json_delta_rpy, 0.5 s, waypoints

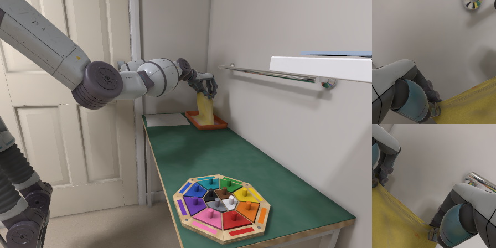R 913 95 926, 49 9 -87, 86 16 49, 0, tips 20 50 153, 27 65 155, 6 62 154. L 939 289 924, 49 0 -87, -87 -2 -49, 0, tips 22 -51 154, 33 -64 155, 7 -60 154. Base. Camera 355 -900 1128, 37 87 -31, 92 -38 3

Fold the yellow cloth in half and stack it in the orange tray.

{"right": {"position": {"x": 30.4, "y": -3.5, "z": -31.6}, "rotation": {"roll": 0.7, "pitch": -4.5, "yaw": 0.0}, "thumb": {"thumb_x": 5.2, "thumb_y": 27.2, "thumb_z": -11.0}, "index": {"index_x": 1.9, "index_y": -21.5, "index_z": -9.1}, "middle": {"middle_x": 0.6, "middle_y": -7.3, "middle_z": -3.9}}, "left": {"position": {"x": 27.9, "y": -2.1, "z": -31.4}, "rotation": {"roll": 0.1, "pitch": -4.5, "yaw": 0.3}, "thumb": {"thumb_x": 2.4, "thumb_y": -27.7, "thumb_z": -11.1}, "index": {"index_x": -4.7, "index_y": 20.7, "index_z": -8.9}, "middle": {"middle_x": 0.3, "middle_y": 6.7, "middle_z": -3.6}}, "base": {"forward": 0.4, "left": -0.6, "turn_left": 0.0}}
